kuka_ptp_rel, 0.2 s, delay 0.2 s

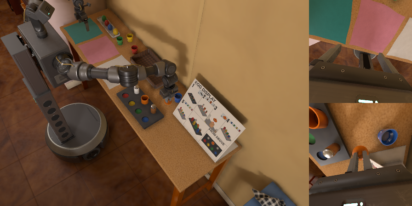R joints 114 57 -132 58 -78 22 3, 513 -647 100, 0 -1 -100, 100 -8 0, 15. L joints 140 27 -124 135 -54 26 -168, 385 201 211, 0 0 -100, 0 -100 0, 110. Torso joints 675. Camera -174 -1389 1486, 35 46 -82, 80 -60 1

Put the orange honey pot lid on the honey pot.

R: PTP_REL {A1 3.30, A2 3.80, A3 1.26, A4 12.50, A5 -1.37, A6 -3.46, A7 8.51}
R: GRIP(12.1)
L: PTP_REL {A1 -0.12, A2 0.09, A3 -0.13, A4 -0.12, A5 -0.03, A6 -0.07, A7 -0.24}
